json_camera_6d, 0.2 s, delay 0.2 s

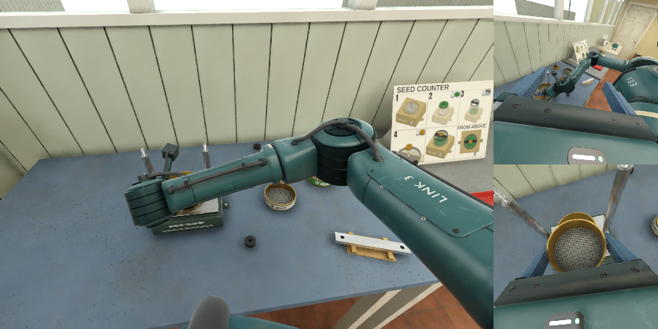R -171 60 539, -12 1 99, 99 -9 12, 99. L -297 -9 103, 77 -27 57, 62 53 -58, 110. Base. Head -8 40. Camera 551, 0 -77 -64
{"right": {"position": [-0.171, 0.060, 0.539], "rotation": [-0.091, -0.996, -0.001, 0.989, -0.090, 0.117], "gripper": 0.099}, "left": {"position": [-0.297, -0.009, 0.103], "rotation": [0.148, -0.801, -0.580, 0.616, 0.533, -0.580], "gripper": 0.110}, "base": [0.000, 0.000, 0.000], "head": [-0.139, 0.700]}

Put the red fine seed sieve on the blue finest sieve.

{"right": {"position": [-0.175, 0.047, 0.560], "rotation": [-0.090, -0.996, -0.001, 0.989, -0.090, 0.119], "gripper": 0.085}, "left": {"position": [-0.297, -0.009, 0.103], "rotation": [0.147, -0.801, -0.580, 0.616, 0.533, -0.580], "gripper": 0.110}, "base": [0.000, 0.000, 0.000], "head": [-0.138, 0.699]}
